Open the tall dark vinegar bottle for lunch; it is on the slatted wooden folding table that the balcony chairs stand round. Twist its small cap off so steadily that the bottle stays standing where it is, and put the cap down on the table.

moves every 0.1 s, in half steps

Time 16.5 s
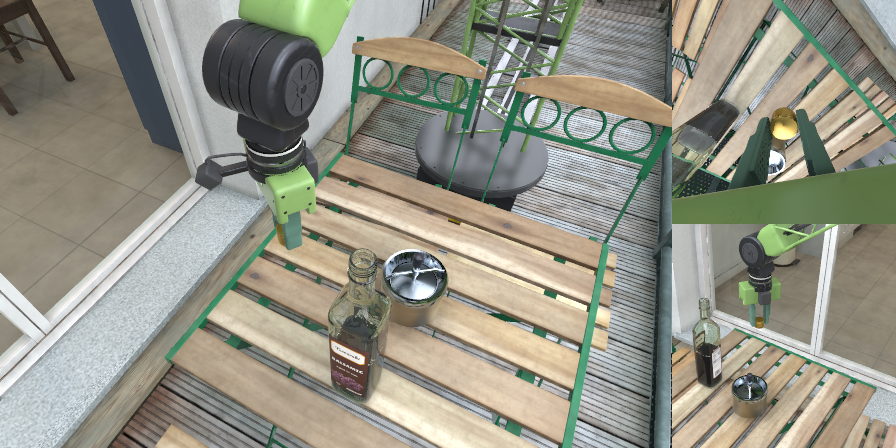C548 R484625348500600500457500590031e538497429

R494620509
R496610504
R497600503
R499584501500502500500
R500572503
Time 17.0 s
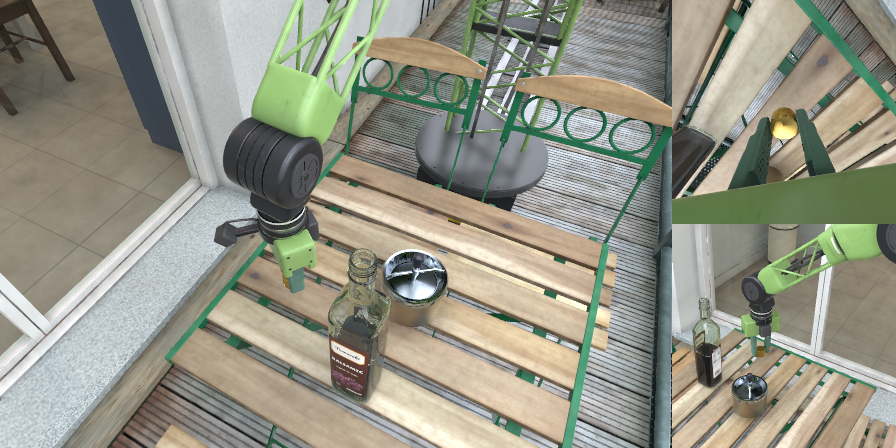C548 R483652349501600500458500591031e535520427

R500556500
R500544500
R500530500
R500516500
R500506500
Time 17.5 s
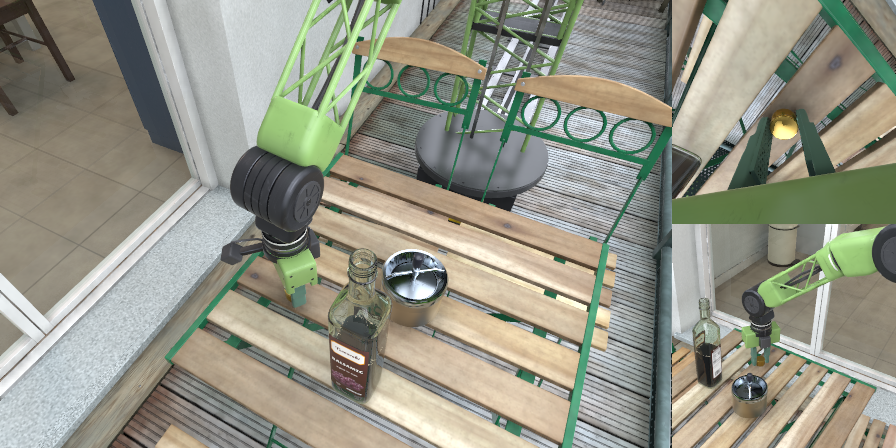C548 R483661349500600500458500591031e535530427

hold
hold
R500502500500500500515
hold
hold
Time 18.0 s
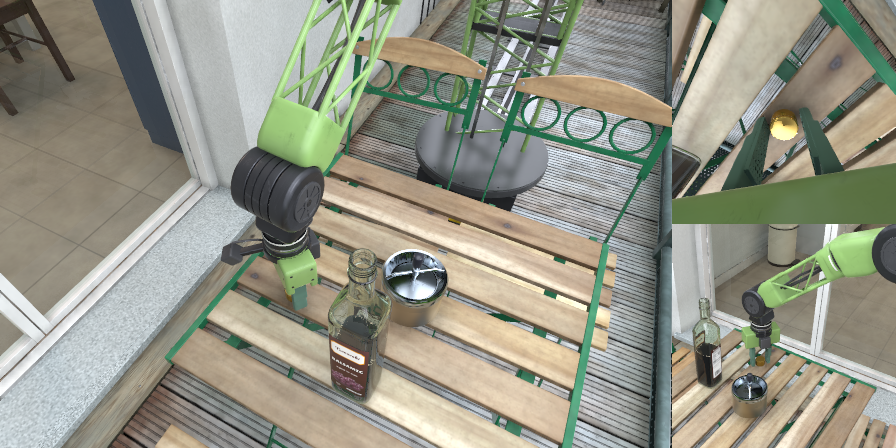C548 R483661349500600500458500591046e535530427

hold
R500500500
hold
R500496500
R500486500
R500470500497500503509
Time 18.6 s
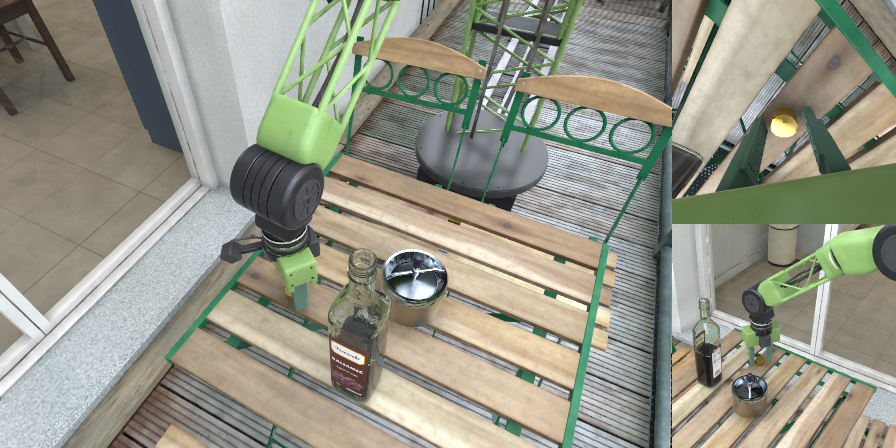C548 R483660349500600500458500591046e535529427

R500452500492500506500
R501434501483500512519
R503426503475500517500
R504420504469500520510
R504420507466500523500
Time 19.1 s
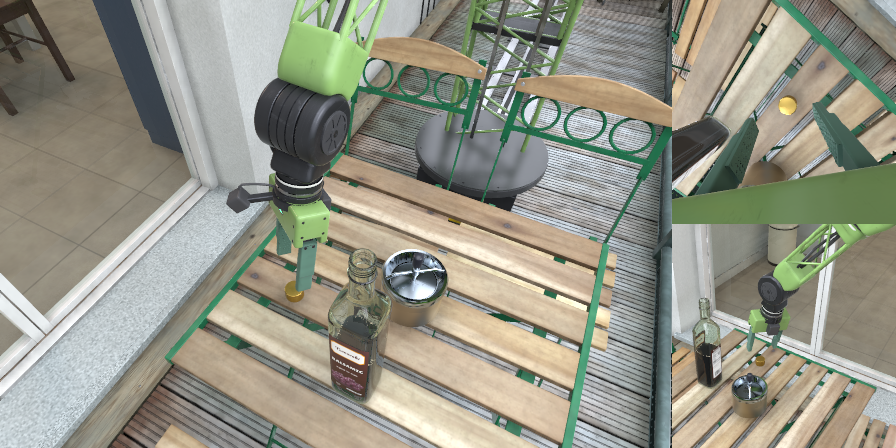C548 R484641349486597479457513589076e537500429

R507420513465500525507
R510420515464500523500
R513420518464500523500
R512430520465500525500
R512442517466500523500
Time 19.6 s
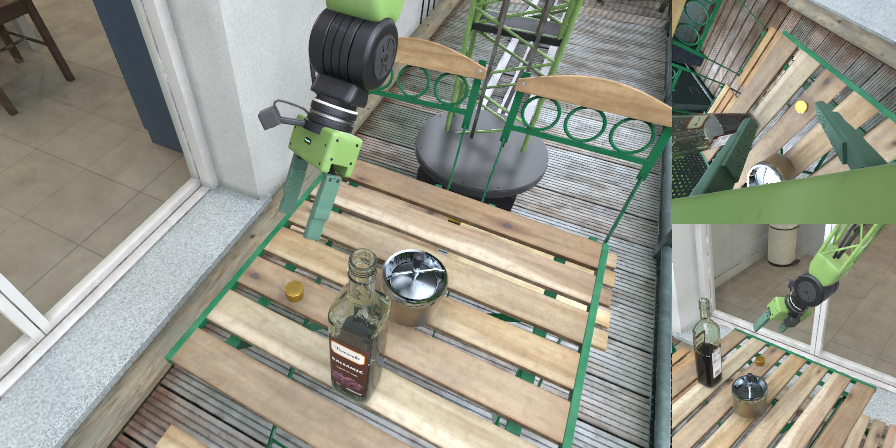C548 R487621354466579449452532582080e541473436

R506460511475500517500
R504476507485500510500
R501488501493500504500
hold
R500502500
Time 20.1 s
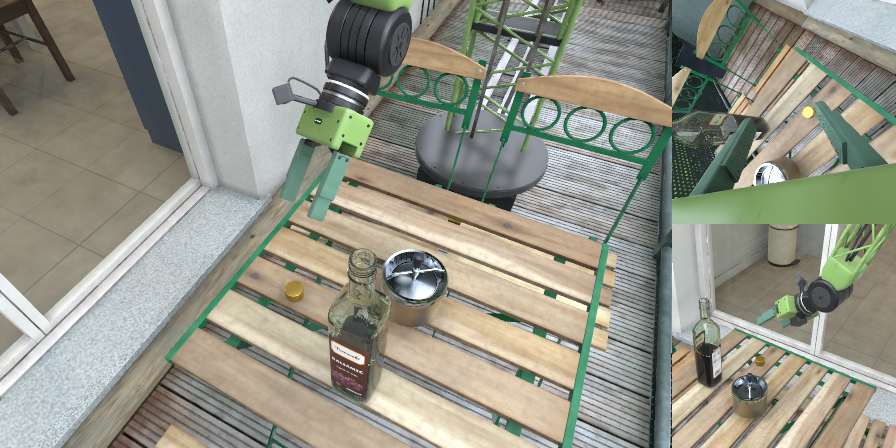C548 R488616356461571441450537578080e542468437

hold
hold
hold
hold
hold
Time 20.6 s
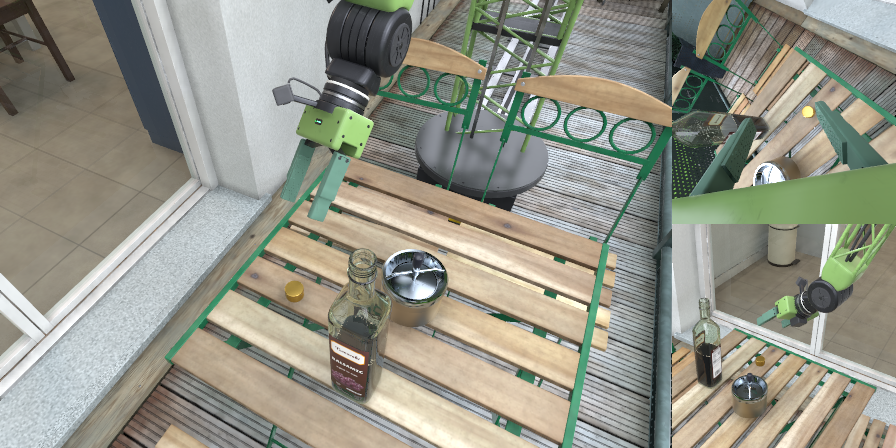C548 R488616356461571441450537578080e542468437

hold
hold
hold
hold
hold
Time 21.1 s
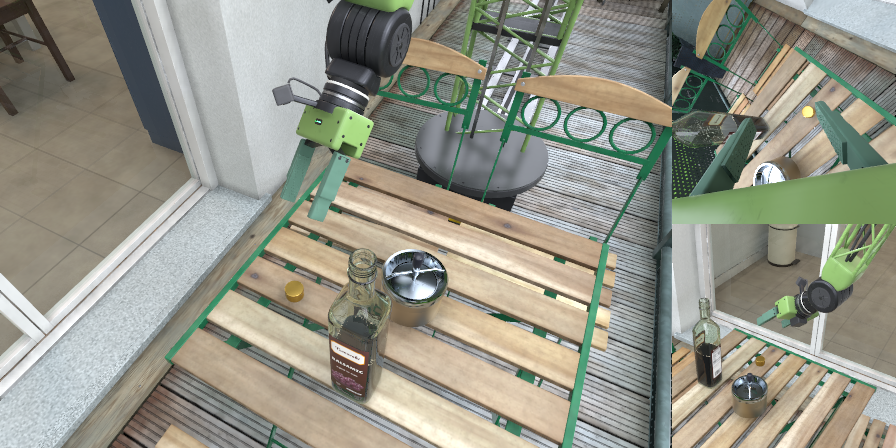C548 R488616356461571441450537578080e542468437

done
